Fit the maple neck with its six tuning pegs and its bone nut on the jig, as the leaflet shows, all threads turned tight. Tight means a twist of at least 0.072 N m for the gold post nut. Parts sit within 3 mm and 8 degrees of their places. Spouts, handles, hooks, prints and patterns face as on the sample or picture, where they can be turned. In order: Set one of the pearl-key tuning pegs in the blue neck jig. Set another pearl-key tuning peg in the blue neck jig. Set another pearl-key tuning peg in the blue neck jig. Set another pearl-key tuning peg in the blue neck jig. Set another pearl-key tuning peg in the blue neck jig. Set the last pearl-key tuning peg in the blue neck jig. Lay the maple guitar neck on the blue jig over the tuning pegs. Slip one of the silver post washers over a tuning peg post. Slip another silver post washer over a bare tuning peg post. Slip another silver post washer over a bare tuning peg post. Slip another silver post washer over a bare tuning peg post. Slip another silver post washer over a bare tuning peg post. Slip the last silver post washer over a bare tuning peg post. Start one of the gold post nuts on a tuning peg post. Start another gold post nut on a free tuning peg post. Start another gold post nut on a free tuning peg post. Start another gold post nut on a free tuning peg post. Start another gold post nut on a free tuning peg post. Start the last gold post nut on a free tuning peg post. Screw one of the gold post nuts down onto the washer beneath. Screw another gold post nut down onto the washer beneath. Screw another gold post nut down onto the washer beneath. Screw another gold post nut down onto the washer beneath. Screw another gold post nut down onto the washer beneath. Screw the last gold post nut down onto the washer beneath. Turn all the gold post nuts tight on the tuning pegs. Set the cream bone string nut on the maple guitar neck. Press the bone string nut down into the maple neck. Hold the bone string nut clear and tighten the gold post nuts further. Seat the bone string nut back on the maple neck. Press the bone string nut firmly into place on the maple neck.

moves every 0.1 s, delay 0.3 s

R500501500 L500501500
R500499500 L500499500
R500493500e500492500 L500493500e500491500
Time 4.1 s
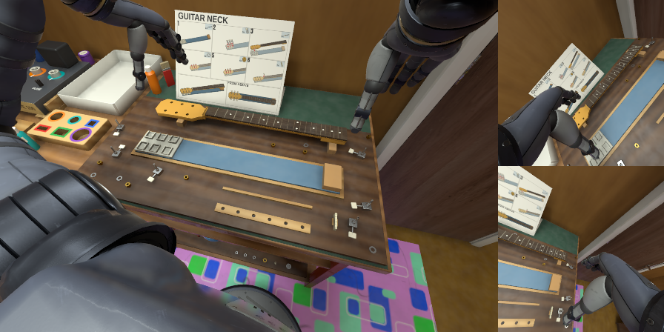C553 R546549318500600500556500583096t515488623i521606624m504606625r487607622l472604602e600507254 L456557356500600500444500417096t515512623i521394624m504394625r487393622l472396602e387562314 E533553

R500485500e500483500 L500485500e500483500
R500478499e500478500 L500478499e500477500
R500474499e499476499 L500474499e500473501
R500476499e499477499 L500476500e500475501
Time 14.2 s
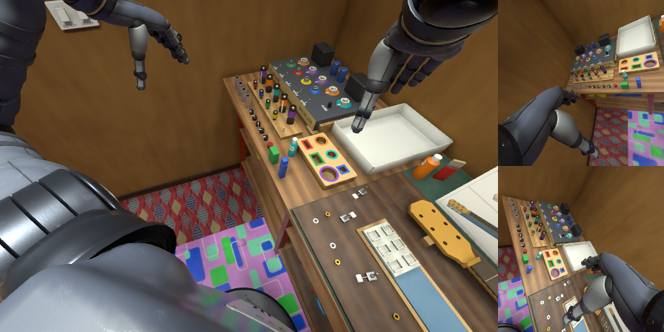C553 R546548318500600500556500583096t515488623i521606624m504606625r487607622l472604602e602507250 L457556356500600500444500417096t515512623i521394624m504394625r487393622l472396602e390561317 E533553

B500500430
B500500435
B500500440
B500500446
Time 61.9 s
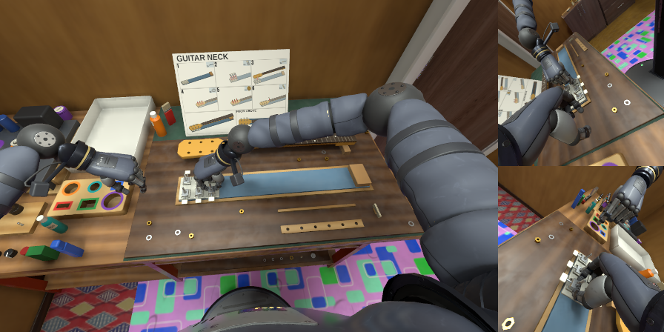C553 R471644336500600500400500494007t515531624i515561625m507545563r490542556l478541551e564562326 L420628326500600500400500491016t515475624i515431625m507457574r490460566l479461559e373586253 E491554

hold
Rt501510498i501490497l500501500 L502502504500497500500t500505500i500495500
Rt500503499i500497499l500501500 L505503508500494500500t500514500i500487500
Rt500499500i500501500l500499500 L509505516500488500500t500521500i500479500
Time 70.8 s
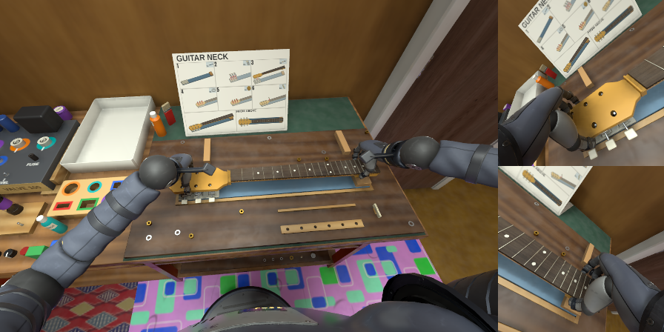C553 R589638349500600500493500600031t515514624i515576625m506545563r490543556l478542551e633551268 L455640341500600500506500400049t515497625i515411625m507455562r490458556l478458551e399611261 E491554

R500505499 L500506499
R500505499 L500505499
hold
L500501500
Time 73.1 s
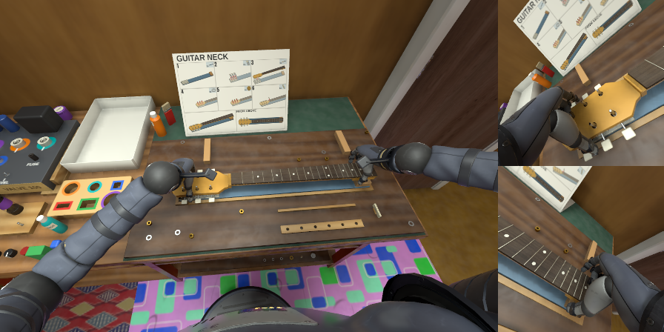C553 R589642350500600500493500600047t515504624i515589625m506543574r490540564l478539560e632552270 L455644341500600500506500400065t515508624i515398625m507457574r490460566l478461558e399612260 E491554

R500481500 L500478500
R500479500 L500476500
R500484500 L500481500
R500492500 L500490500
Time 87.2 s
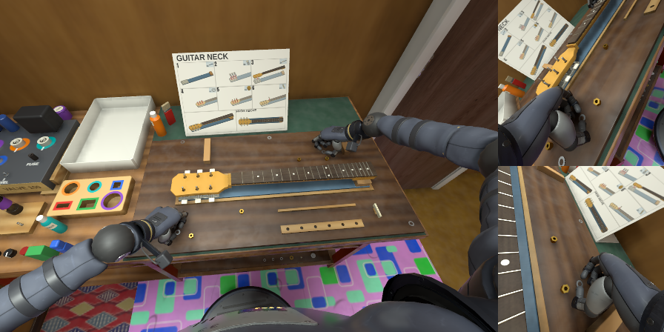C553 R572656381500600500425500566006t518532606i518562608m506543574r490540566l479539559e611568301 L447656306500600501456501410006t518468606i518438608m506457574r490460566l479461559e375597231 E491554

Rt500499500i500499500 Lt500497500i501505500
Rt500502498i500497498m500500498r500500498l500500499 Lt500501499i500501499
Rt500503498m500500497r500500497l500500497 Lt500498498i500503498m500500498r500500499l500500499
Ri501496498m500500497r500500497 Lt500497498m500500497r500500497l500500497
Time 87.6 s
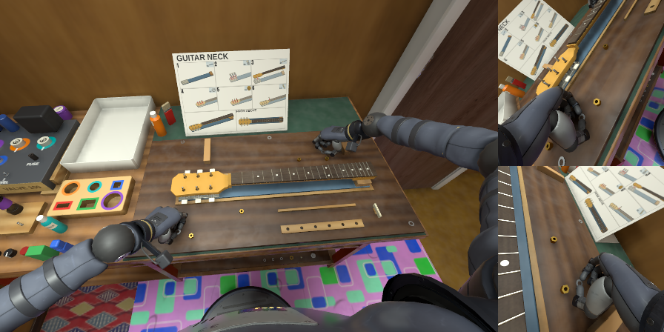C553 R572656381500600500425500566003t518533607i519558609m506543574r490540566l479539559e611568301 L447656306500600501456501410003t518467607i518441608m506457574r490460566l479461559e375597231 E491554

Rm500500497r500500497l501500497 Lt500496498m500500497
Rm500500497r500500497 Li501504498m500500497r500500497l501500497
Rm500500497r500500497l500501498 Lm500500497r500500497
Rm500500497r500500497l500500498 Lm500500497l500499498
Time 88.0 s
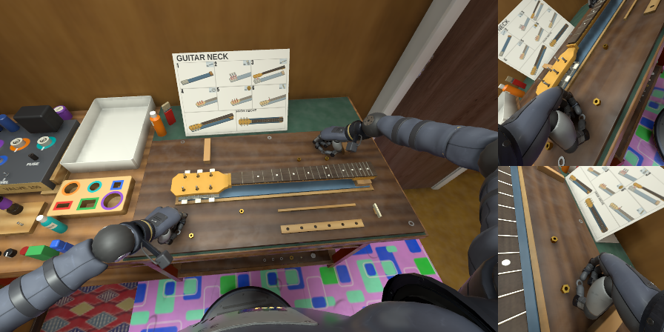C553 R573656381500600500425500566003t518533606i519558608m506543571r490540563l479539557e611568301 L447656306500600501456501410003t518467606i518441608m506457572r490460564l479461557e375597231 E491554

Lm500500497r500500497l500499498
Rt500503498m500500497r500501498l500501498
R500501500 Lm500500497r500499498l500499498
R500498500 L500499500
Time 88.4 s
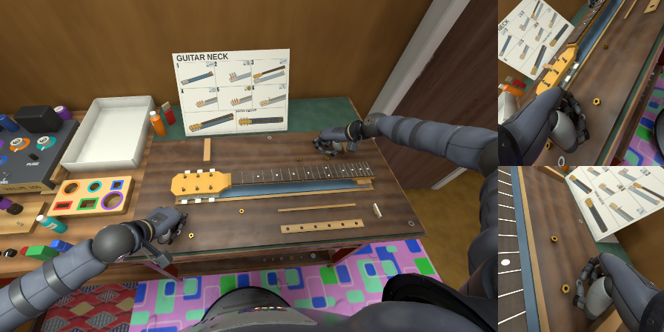C553 R573656381500600500425500566003t518533606i519558608m506544567r490540559l479540554e611568301 L447656306500600501456501410003t518467606i519441607m507457568r490460560l479460554e375597231 E491554

R500495499m500501499r500501499 L500495500
R498489499e503489501 L500489502m500499499r499499499
R496484497 L500485504
R491475493 L500476512
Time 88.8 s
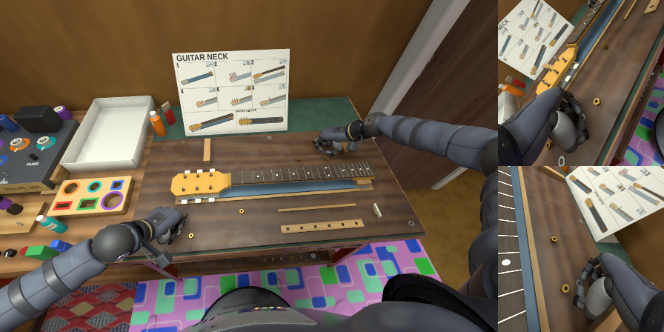C553 R573655380500600500425500566003t518534606i519559608m506544565r490541558l478541552e612567301 L447655305500600500456500410003t518467606i519441608m507457565r490459558l479459552e375597231 E491554

R485468486 L500469521
R478461480499501500500 L501467535
R472459475499502500500 L501471546
R465464470e510470491 L501481555
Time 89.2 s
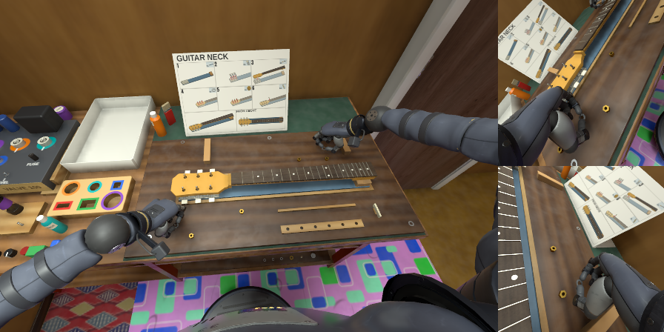C553 R569645377500600500425500566003t518534606i519559608m506544564r490542558l479541552e616559299 L447645311500600500456500410003t518467606i519441608m507456564r490459558l478459552e374595236 E491554

R461473465500502500500e505474493 L501492557
R458484461499503500500 L501499552
R456492459499503501500 L501503543
R454497459499502501500 L501506530
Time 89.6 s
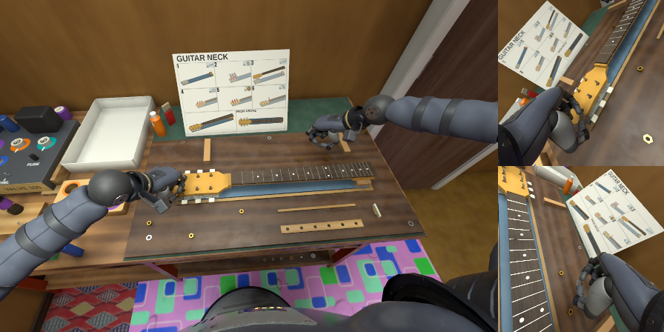C553 R555629365501600501427500568003t518534606i519559608m506544564r490542558l479541552e620547295 L448636333500600500455500410003t518467606i519441608m507456564r490459558l478459552e381598254 E491554

R456500460500502500500 L500508516
R461501464500502500500 L500505506
R466501470500502501500
R476501479 L500502500
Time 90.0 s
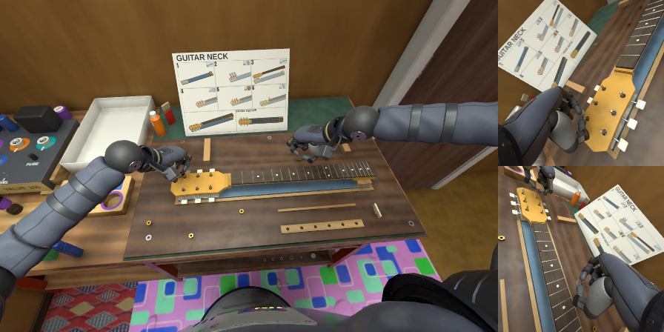C553 R533627346500600500429500571003t518534606i519559608m506544564r490542558l479541552e618547297 L448638347500600500456500410003t518467606i519441608m507456564r490459558l478459552e387599263 E491554

R486501487499501500500
R494501494
hold
hold
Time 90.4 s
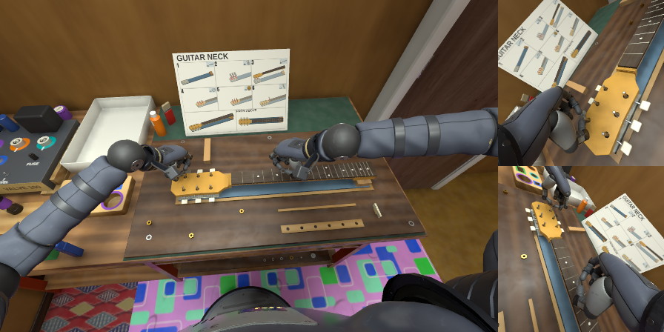C553 R525626338500600500431500572003t518534606i519559608m506544564r490542558l479541552e615550301 L448638347500600500456500410003t518467606i519441608m507456564r490459558l478459552e387600263 E491554

hold
hold
R501502501
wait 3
L500504500
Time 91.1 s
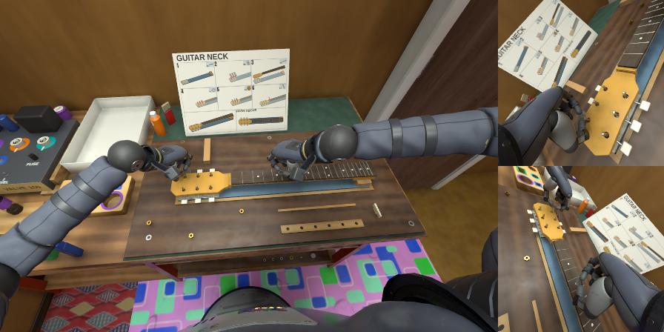C553 R524627338500600499431500572003t518534606i519559608m506544564r490542558l479541552e615550301 L448638347500600500456500410003t518467606i519441608m507456564r490459558l478459552e387600263 E491554

L500508500
L500510500
L500510500
L500511499
L500511499
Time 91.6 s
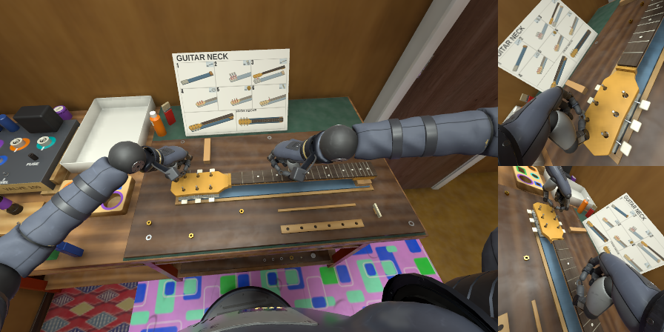C553 R524627338500600499431500572003t518534606i519559608m506544564r490542558l479541552e615550301 L448640347500600500456500410003t518467606i519441608m507456564r490459558l478459552e387600263 E491554

L500507500
hold
hold
R495502501 Lt500497499i500503499r500499500
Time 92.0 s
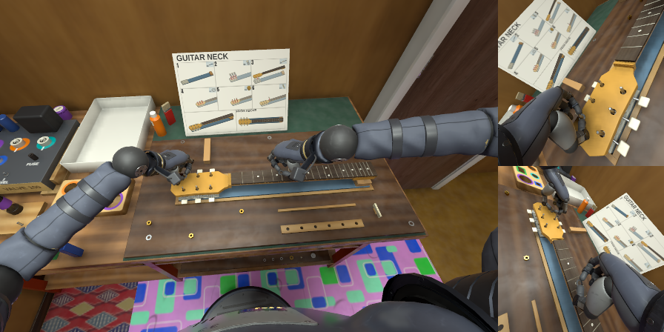C553 R524627338500600499431500572003t518534606i519559608m506544564r490542558l479541552e615550301 L448644347500600500456500410003t518467606i519441608m507456564r490459558l478459552e388602262 E491554

R489504502 L500500500t500499500i500501500
R478506504t501503499r499501499e483503517 Lt500501500i500499500r500501500
R468507505e473504524 L500500500t500503501i500498500r500501500
R458509507e463507529 L500496500t500504500i500496500
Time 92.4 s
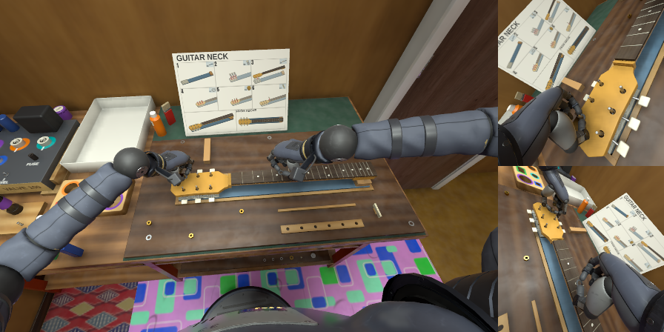C553 R522627338500600499431500572003t518534606i519559608m506544564r490542558l479541552e613551303 L448644347500600500456500410003t518467607i518441608m507456564r490458558l478459552e388602262 E491554

R451512508e455512530 L499491499i499495500m500501504r500500503l500501503
R447512509e451513528 L497489497m500500506r500501504l500501504
R446512509e448514524 L496491491500501500500t499503500i499496500m500500506l500501503
R446511509e449515519 L491493480500504500500t500502500m500500506r500500502
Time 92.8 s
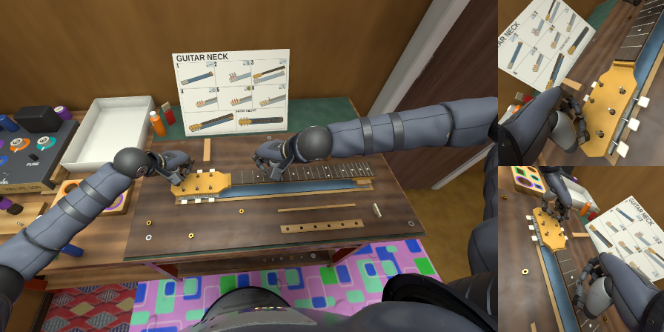C553 R508630341500600499431501572003t518533607i519558608m506544564r490542557l478541552e598554315 L448643347500600500456500410008t518470607i518438608m507456564r490459558l478459552e387601262 E491554

R448511508e449512515 L485496469499506500500r500500502l500500502
R455510507 L479498459499507500500r500500502
R464508506 L476499452500508500500r500500502
R476505504 L475500449500508500500r500500502l501500502
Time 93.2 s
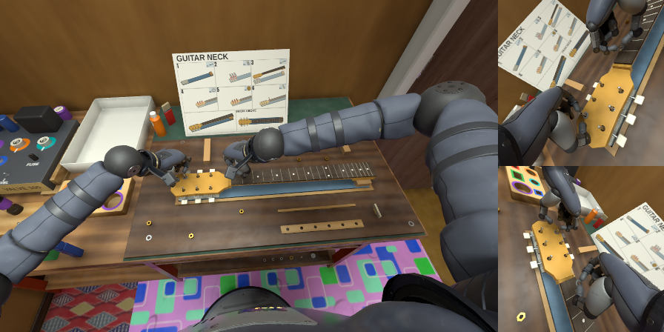C553 R485635345500600499431501572003t518533607i519558608m506545564r490542557l478541552e575560324 L445639341500600500452500412013t517473607i517434608m507456573r490460562l478460556e381597256 E491554

R486504502 L476502449500508500500r500500502
R494503501 L477506451500508500500
L478511455499508500500r500500501l500501501
L483519466499506500500
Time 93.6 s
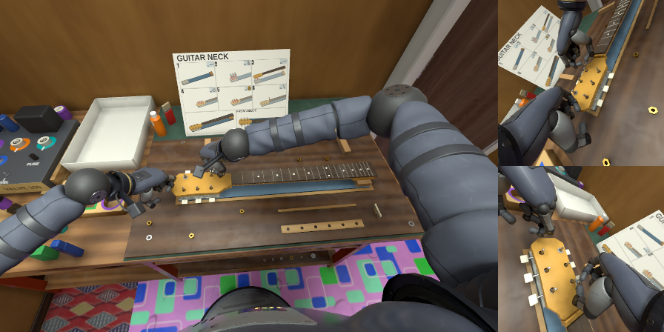C553 R471638348500600499431501572003t518533607i519558608m506545564r490542557l478541552e565563326 L434638318500600501442500419013t518473607i517433608m507456574r490460565l479460559e368584237 E491554

L488525477499504499500
L494523488
L498517496
L500509499
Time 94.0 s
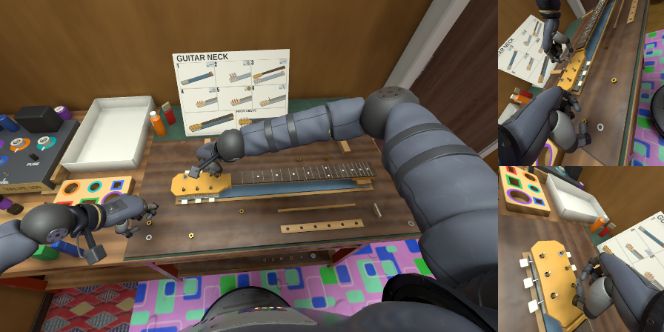C553 R470638348500600499431500572003t518533607i519558608m506545564r490542557l478541552e564563326 L426644304500600500435500424013t518473607i517433608m507456574r490460566l478461560e363570227 E491554

hold
L500501500
hold
hold
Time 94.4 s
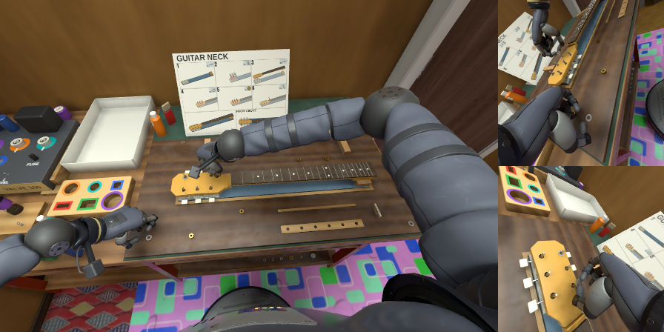C553 R470638348500600499431500572003t518533607i519558608m506545564r490542557l478541552e564563326 L425649302500600500434500425013t518473607i517433608m507456574r490460566l478461560e363571226 E491554

R500504500 L502504501
R500508501 L503508501
R500510501 L504513500
R501510500 L504515500
R500511499 L503513501
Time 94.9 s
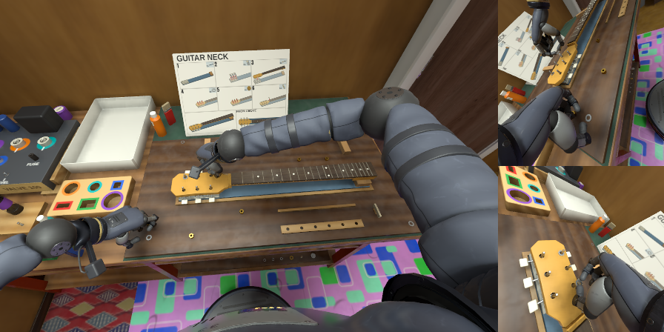C553 R470640348500600499431500572003t518533607i519558608m506545564r490542557l478541552e564564326 L426651302500600500434500425013t518473607i517433608m507456574r490460566l478461560e363573227 E491554

R500510500 L501509500t500496500i501504500
R500506500 L500506500t500495500i501505500
Li501505500
Li500505500
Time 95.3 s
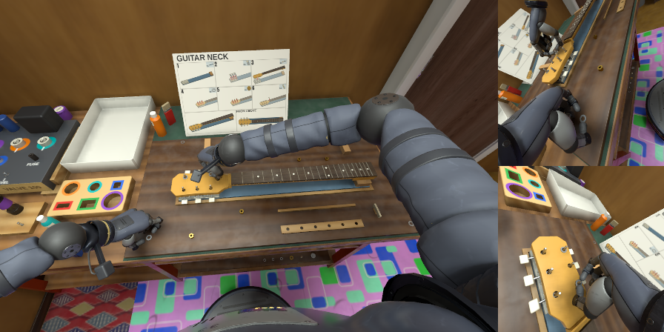C553 R471644349500600499431500572003t518533607i519558608m506545564r490542557l478541552e563567325 L427656302500600500434500425010t518471607i518435608m507456574r490460566l478461560e365577227 E491554

Lt500499500i500505500
Lt500498500i500505500
Lt500497500i501505500
Lt500497500i501505500
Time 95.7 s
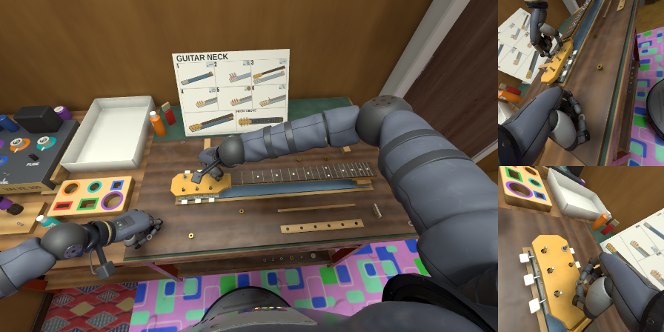C553 R470644348500600499431500572003t518533607i519558608m506545564r490542557l478541552e563567325 L427656302501600500434500425004t518467607i518440608m507456574r490460566l478461560e365577227 E491554

Lt500499499i500502499l501500499
Lt500497497i500504497m500500497r500500497l501500497
hold
Lt501495498i501505498m500500497r500500497l501500497
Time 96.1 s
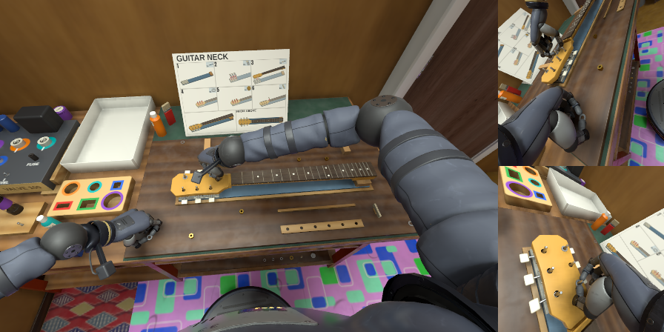C553 R470644348500600499431500572003t518533607i519558608m506545564r490542557l478541552e563567325 L427656302501600500434500425003t518467607i518442609m507456574r490460566l478461560e365577227 E491554

Lm500500497r500500497l501500497
Lm500500497
Lm500500497r500500497l500499498
hold
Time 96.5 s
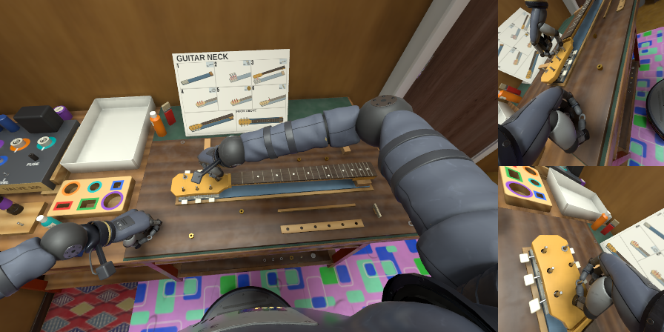C553 R471644348500600499431500572003t518533607i519558608m506545564r490542557l478541552e563567325 L427656302500600500434500425003t518467607i518442608m507456570r490460562l479461556e365577227 E491554

Lm500500497r500499498l500499498
Rt500503498i500497498
Rt500501500i500499500 L500499499
Rt500499500i500501500 L500495499m500499499r500499499l500499499
Rt500497500i500502500 L501490502
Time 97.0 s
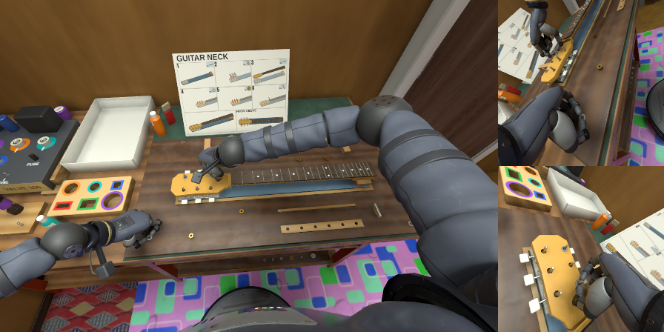C553 R471644348500600499431500572003t518533607i519558608m506545564r490542557l478541552e563567325 L427656302500600500434500425003t518467607i518442608m507456565r490460559l479460553e365577227 E491554

R500500500t500496500i500504500 L503485504
R500495500i499506500m500499504r500500503l500499503e499492502 L507477510500502500500t500497498i501504498m500500501r499499500
R501490501501501500500m500499507r500500504l500499504 L511469517500503501500i501503498m500500502r499499501l500500501
R506488506501506500500t499500500m500499507r500499503l500499503 L519467528500504500500r500500502l500501502
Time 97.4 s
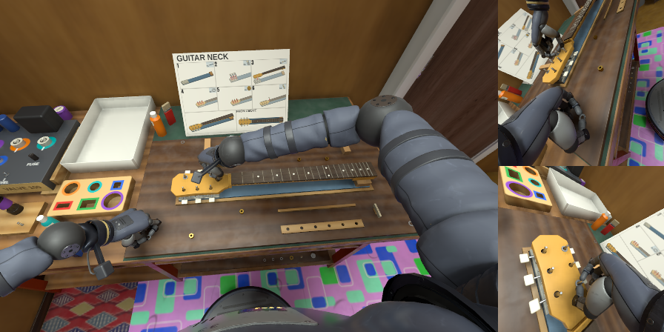C553 R471644348500600499431500572006t518531607i519559608m506545564r490542557l478541552e563567325 L427653302500600500434500425003t518467607i518442608m507455564r490459558l479459552e364576227 E491554

R512490512500512500500t499498500i499503500m500500505r500500502 L525470538500506500500m500501502
R521497520499520500500m500500503r500498504l501500502 L530480546500507500500e519531547
R528503527499527500500 L532491548500507500500
R535507535500534500500r500499503 L530500543500506500500
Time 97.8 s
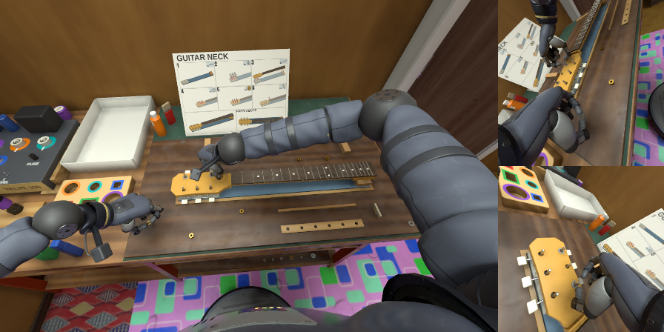C553 R472640350500600500435500576010t518529607i518565608m506543572r490542561l478540556e565564326 L433640312500600500431500428003t518467607i519442608m507456566r490458559l478459553e367582237 E491554

R540508539501539500500r500500502l500500502e504508498 L524504535500505500500
R543508541501541500500m500500501e499507499 L516506524501504500500i500504498l501500501
R543508542500542500500e495507499 L509507513l501500500
R543508542500543499500l501499501e490508499 L503505505t500496498m500499499r500500499
